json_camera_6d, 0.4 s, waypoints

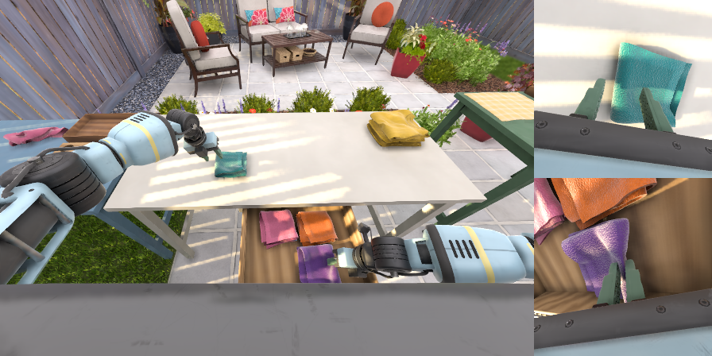R 217 275 594, -34 46 82, 94 21 27, 9. L -217 -86 734, 17 38 91, 98 -16 -11, 50. Base. Head 0 52. Camera 1361, 0 -62 -78
{"right": {"position": [0.217, 0.275, 0.594], "rotation": [0.044, -0.861, 0.507, 0.940, 0.208, 0.271], "gripper": 0.009}, "left": {"position": [-0.217, -0.086, 0.734], "rotation": [-0.100, -0.912, 0.399, 0.981, -0.158, -0.114], "gripper": 0.050}, "base": [0.000, 0.000, 0.000], "head": [-0.001, 0.899]}

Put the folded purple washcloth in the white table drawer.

{"right": {"position": [0.235, 0.285, 0.609], "rotation": [0.032, -0.863, 0.504, 0.967, 0.154, 0.201], "gripper": 0.007}, "left": {"position": [-0.217, -0.086, 0.734], "rotation": [-0.100, -0.911, 0.399, 0.981, -0.158, -0.114], "gripper": 0.050}, "base": [0.000, 0.000, 0.000], "head": [0.001, 0.898]}
